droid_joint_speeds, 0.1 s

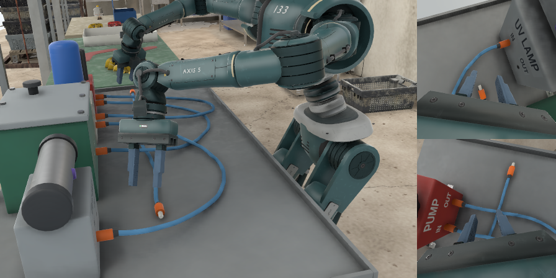R joints 103 63 -114 94 -111 79 -84, 513 -455 112, 21 -39 -90, -88 -47 0, 42. L joints 93 53 -102 94 64 -89 102, 530 373 109, 20 43 -88, 85 -52 -6, 42. Torso joints 379. Base. Camera 579 1172 518, -20 -90 -38, -97 24 -4

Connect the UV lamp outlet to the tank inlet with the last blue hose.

[-0.10, 0.09, 0.02, -0.39, 0.05, 0.06, 0.20, 0.62, -0.12, -0.22, 0.10, -0.09, 0.13, -0.29, 0.77, 0.62, 0.000, 0.000, 0.000, 0.00]
